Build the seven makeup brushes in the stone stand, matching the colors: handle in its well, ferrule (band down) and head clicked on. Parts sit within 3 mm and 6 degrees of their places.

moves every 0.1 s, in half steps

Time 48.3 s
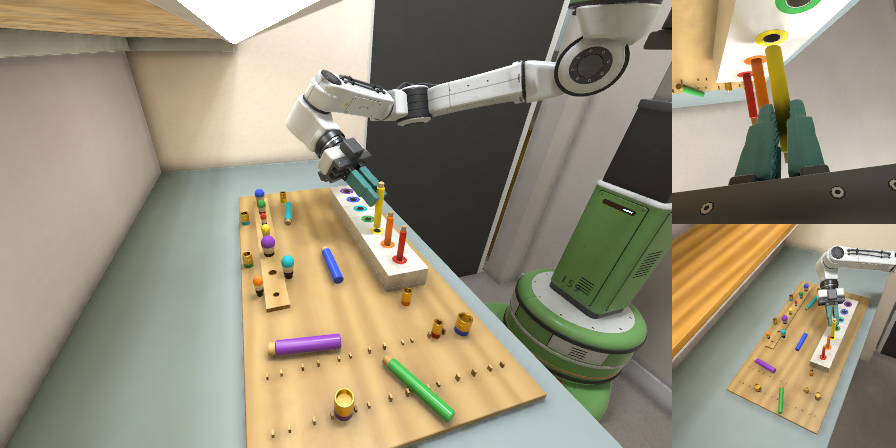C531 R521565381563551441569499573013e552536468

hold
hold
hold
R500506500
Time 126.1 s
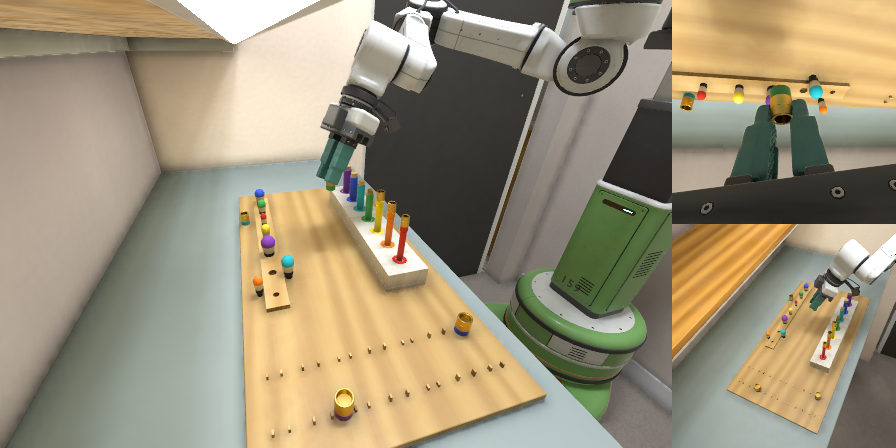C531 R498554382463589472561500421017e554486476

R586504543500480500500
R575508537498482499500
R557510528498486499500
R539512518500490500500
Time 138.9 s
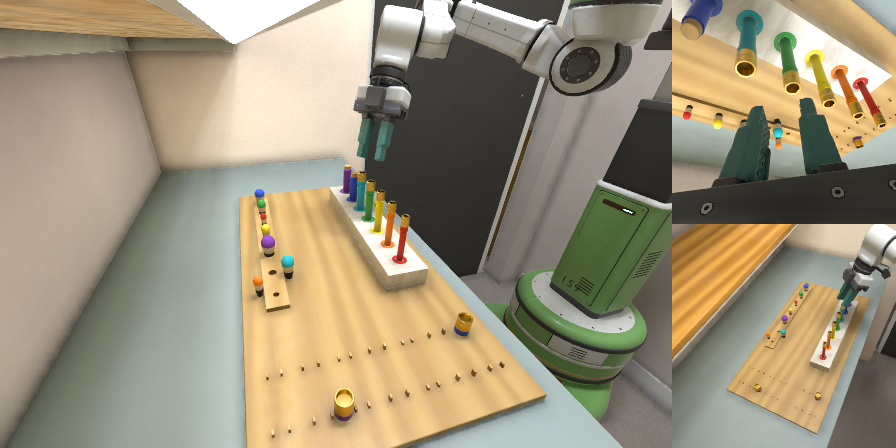C531 R517549396482593468585499448028e567479488

R541476407511508493500e439492423
R542486403511508493500e435504415
R542498403511508493500e435508408
R542508403511508493500e443500398
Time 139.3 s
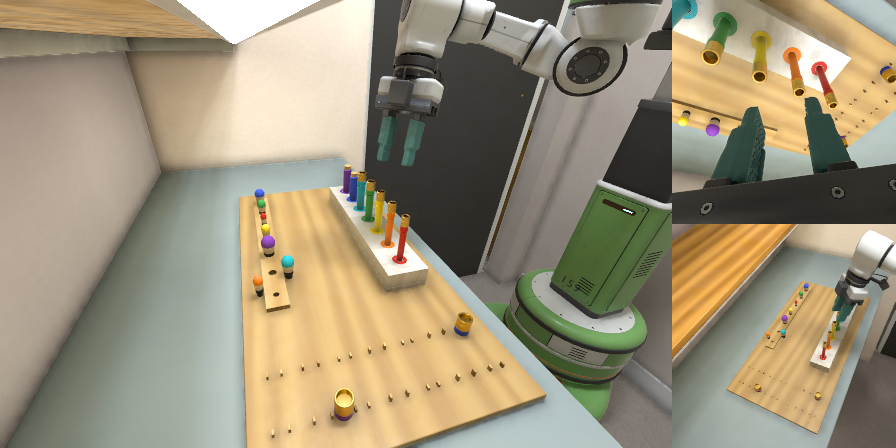C531 R527544374486596477581499442036e553479471

R542520403511506493500e451494392
R542530406511506493500e456502388
R540542412509506492500e462510390
R539552416508506493500e468522395
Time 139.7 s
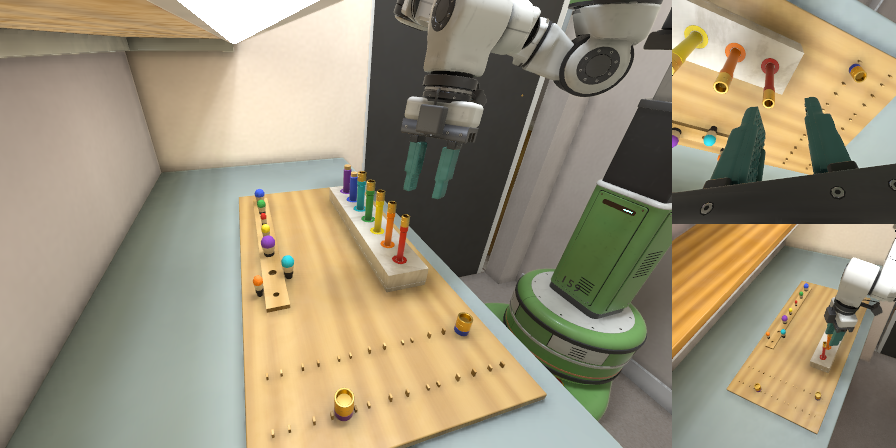C531 R536550354490598486578499438036e544479448

R536560419508506493500e473534399
R535566423509506492500e479538394
R533570427509506492500e486542399
R530572430509504492500e492544404
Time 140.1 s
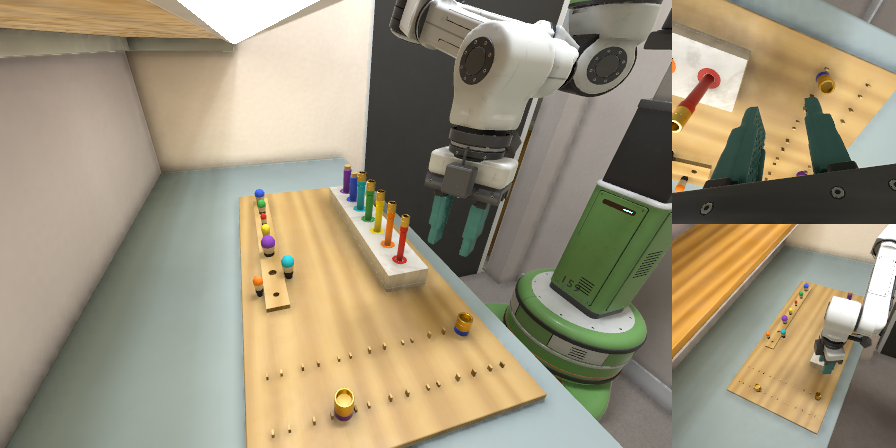C531 R543564338495600493576499434036e539487426

R527572440508504493500
R521568451507504495500
R513556467505504497500
R506542479505504497500
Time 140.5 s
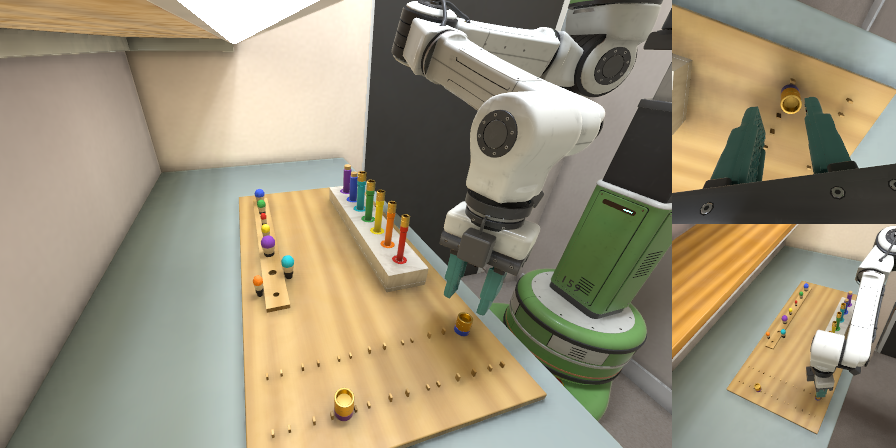C531 R548579327499600499574500432036e539497410

R502522491
hold
hold
hold
R500500500
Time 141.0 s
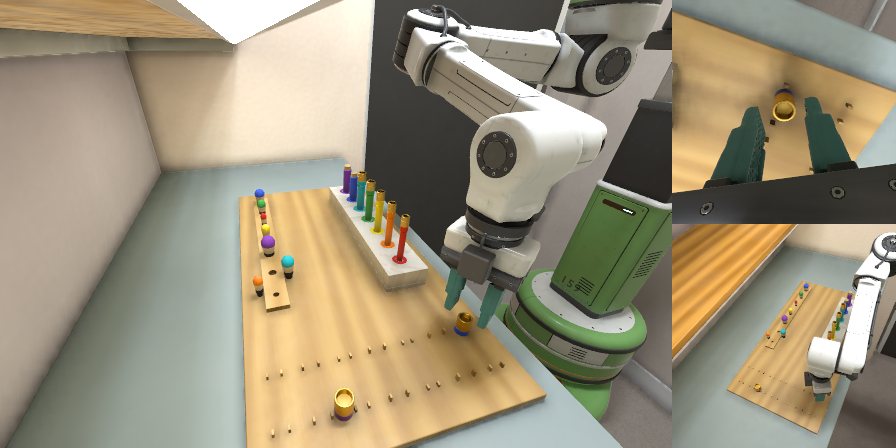C531 R548581326500600500573500431036e539499408

R500510500
R500528500
R500534500500500500464e500516497
R502526501e501510493
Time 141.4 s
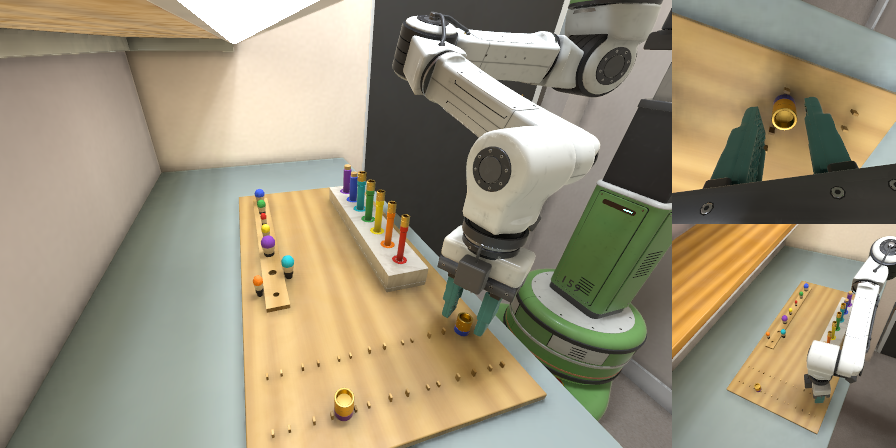C531 R548585326500600500573500431036e539501407

R500512500
R500504500
hold
hold
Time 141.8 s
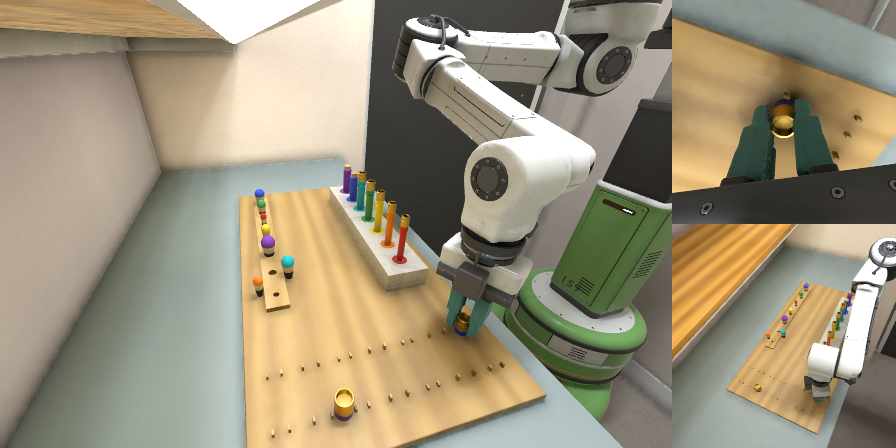C531 R548588326500600500573500431020e539502407

hold
hold
hold
R499478517
R497456536
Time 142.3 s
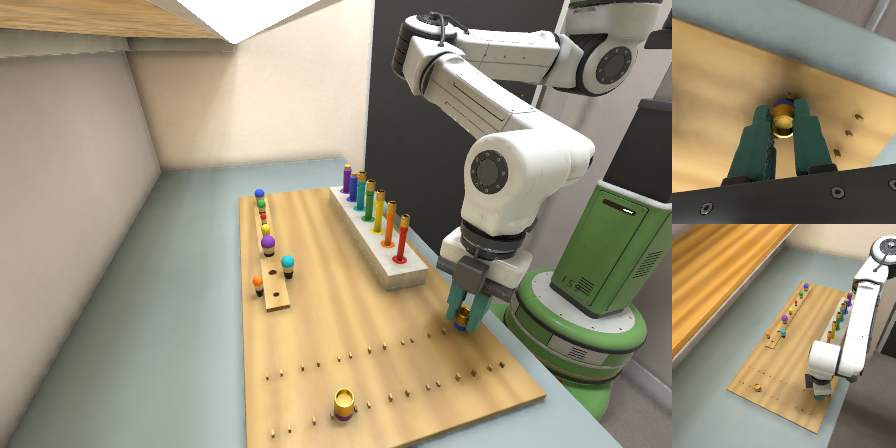C531 R548585328500600500573500431020e539501408

R493440561
R490438579e497450584
R488440592e502446594
R485444596e508450596
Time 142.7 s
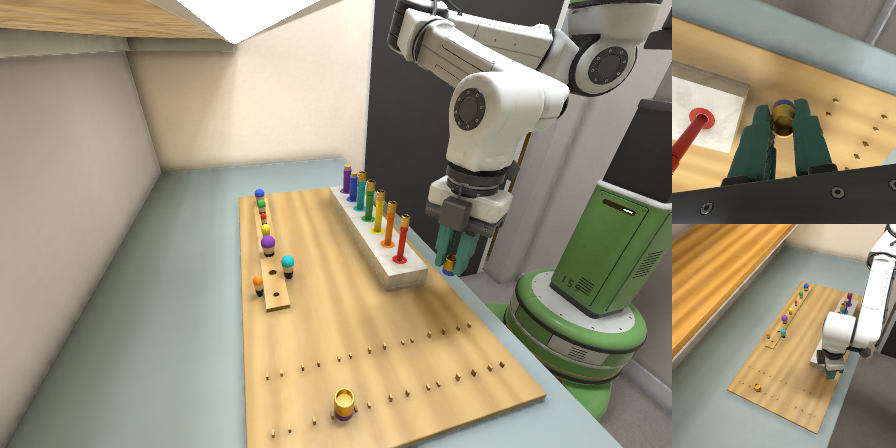C531 R545572345500600500573500431020e539491425

R485446596e514454598
R484448597e521458599
R478450598e527462598
R473454598e532466597
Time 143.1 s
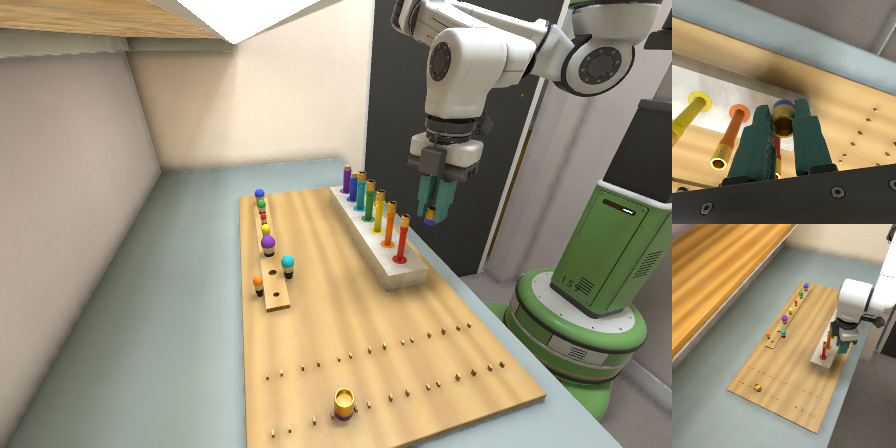C531 R541562365500600500573500431020e543482446

R467458596e538468594
R462462595
R458466594
R452470595
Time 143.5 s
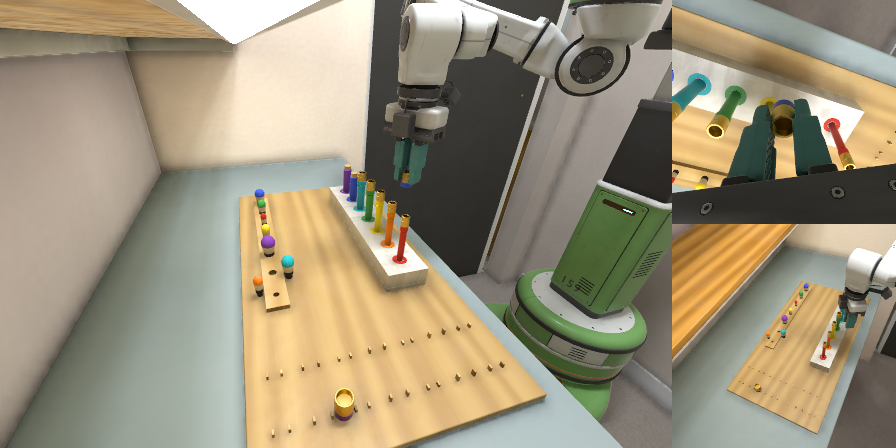C531 R533554386500600500573500431020e551477466

R446474593e542490566
R441478591e539492557
R438486591e533502549
R437498588e526512544
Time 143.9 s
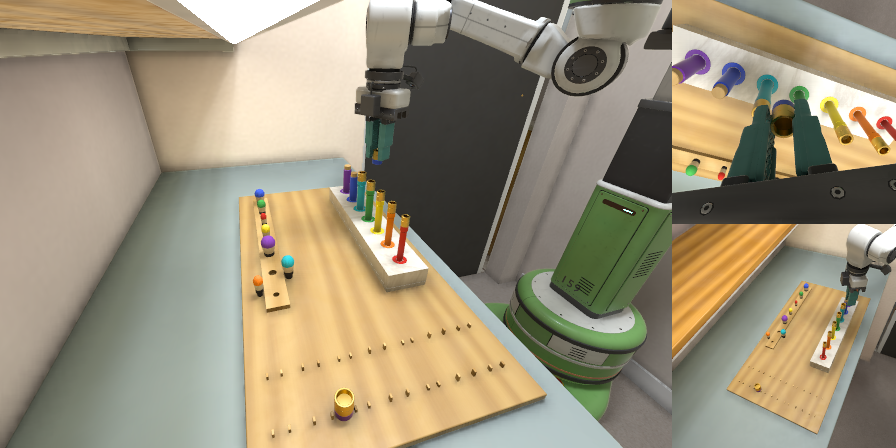C531 R520550405500600500573500431020e559477479

R443516578e518522535
R453532562e510526523
R469540539
R481538521
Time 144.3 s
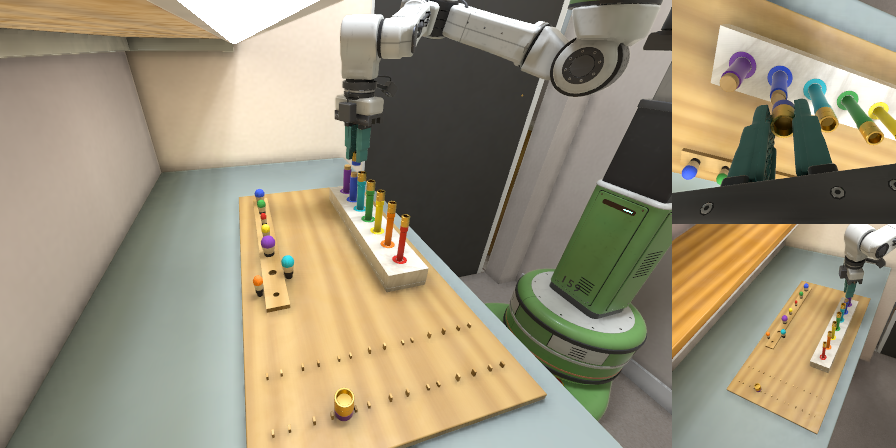C531 R511557416500600500573500431020e562482484

R494524508
R499508502
hold
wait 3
R500504500
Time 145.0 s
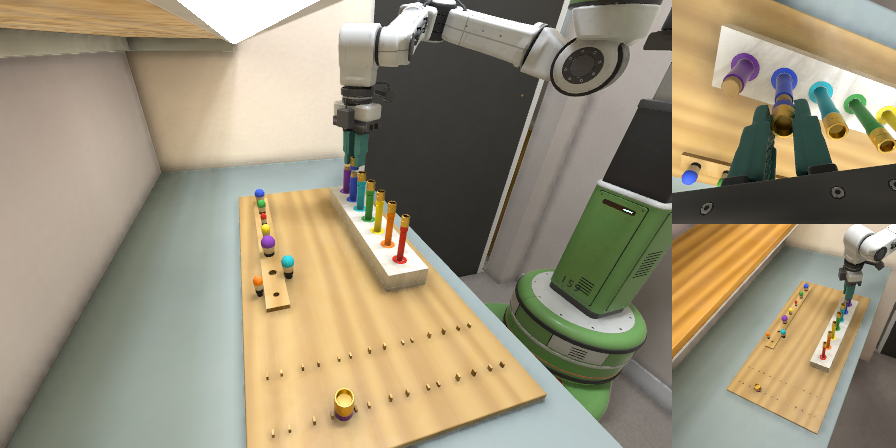C531 R511559417500600500573500431020e561484485

R500510500
R500514500
R501514498
R501510498
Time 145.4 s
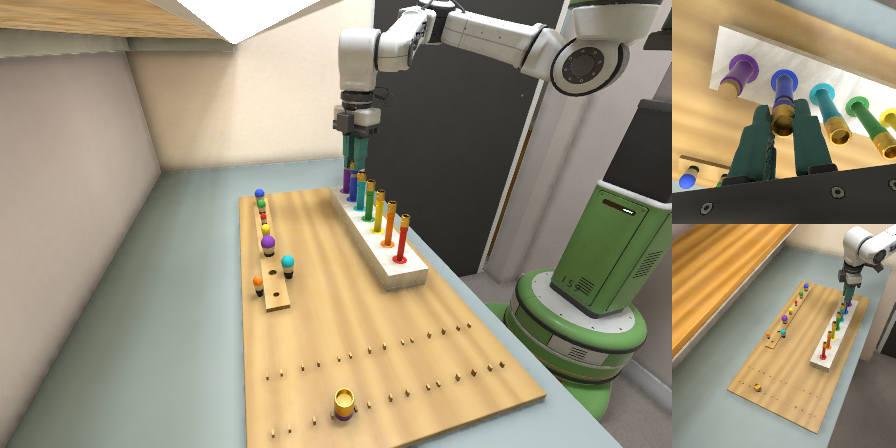C531 R511561417500600500573500431020e561486485

R500504500501500498500
hold
hold
R502506501
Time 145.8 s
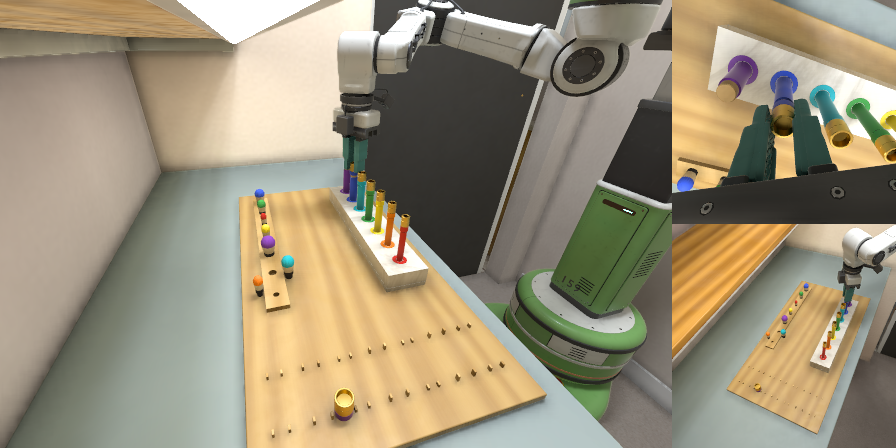C531 R511562417501600501573500431020e560486484

R500514500
R500518500
R500518500
hold
R503518500
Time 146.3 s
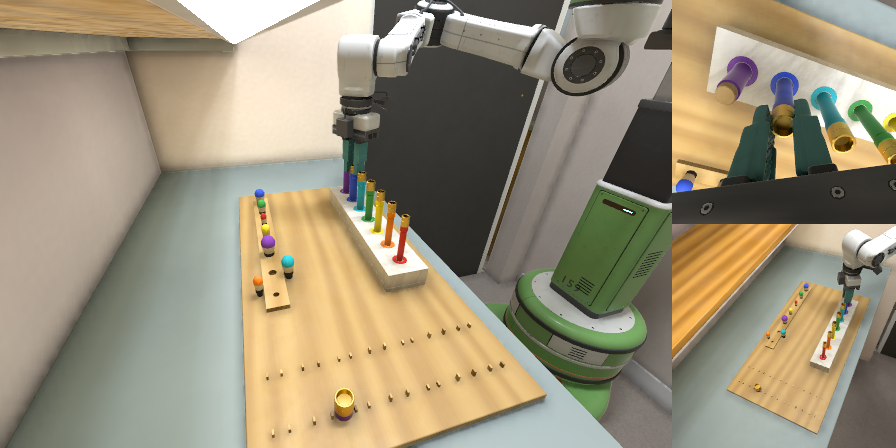C531 R511563417501600501573500431020e560487484

hold
hold
R500500500e503494502
R500486500e504486501
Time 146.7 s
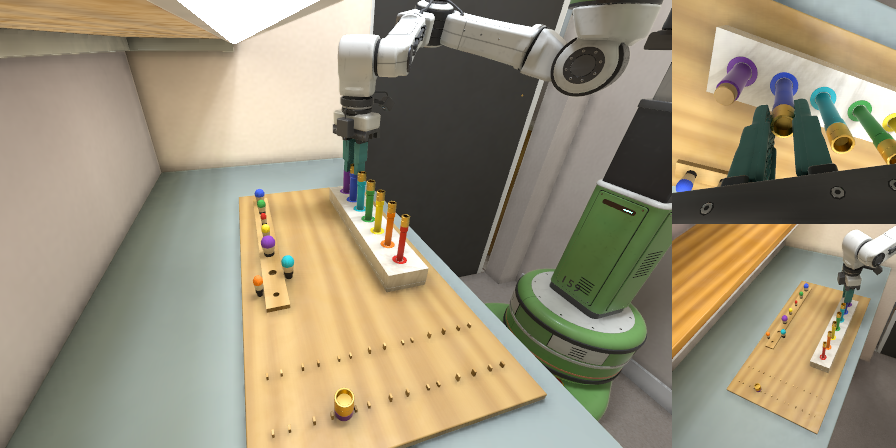C531 R511563417501600501573500431020e560486484

R500484500e504488501
R500488500
R500496500
hold
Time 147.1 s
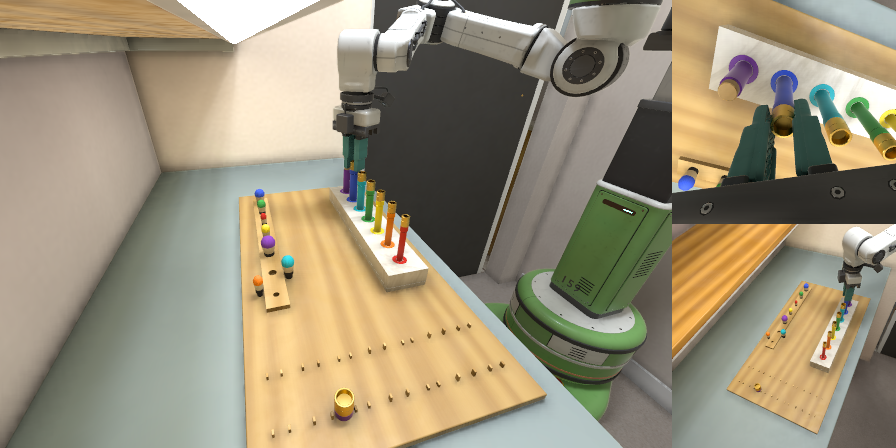C531 R511561417501600501573500431020e560485484

hold
R500508500
R500516500500500500510
R500514500
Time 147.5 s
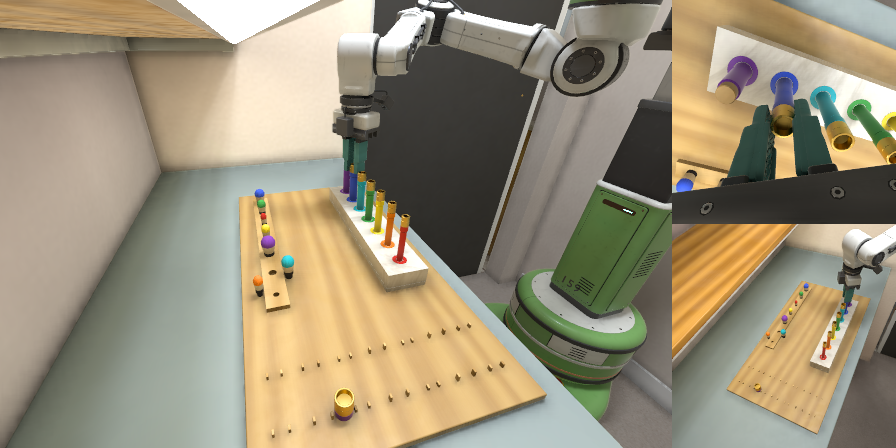C531 R511563417501600501573500431020e560486484

hold
hold
hold
hold
R494474498499500502500
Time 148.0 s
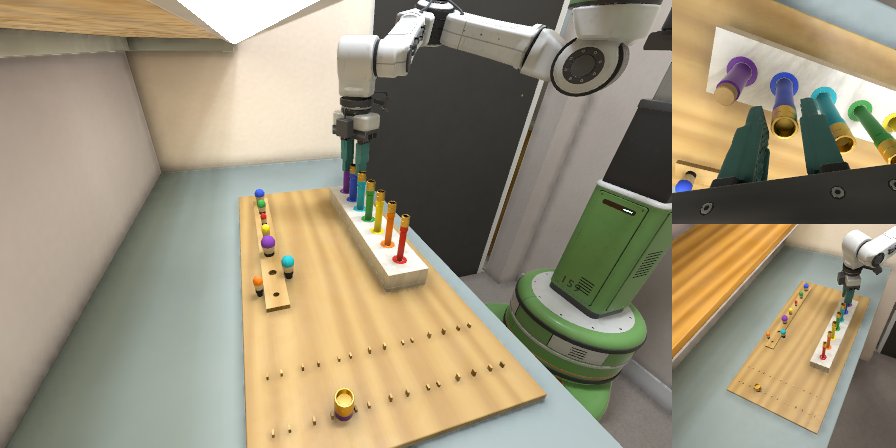C531 R511564417501600501573500431030e560486484

R487448490498500503500
R475440464496500505500
R465448434495500503508e469478449
R461468410496500502500e455486431
